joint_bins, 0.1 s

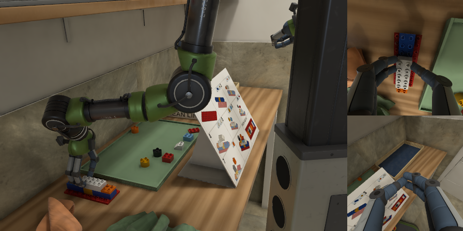R joints -2 -16 138 55 -80 68, 480 -87 371, 79 26 -56, 27 -96 -6, 0, tips 0 -4 145, 12 4 146, -12 5 146. L joints 81 2 83 33 -96 73, 185 587 47, -9 4 -99, 89 -45 -10, 25, tips 0 19 143, 12 -23 146, -12 -23 146. Torso joints 832. Base. Camera -579 347 544, 93 -4 -38, -6 -100 -4

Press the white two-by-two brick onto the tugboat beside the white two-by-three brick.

128 128 128 128 128 128 0 128 128 128 128 128 128 128 128 128 128 128 129 128 127 129 24 128 146 136 128 111 134 128 112 134 128 128 128 128
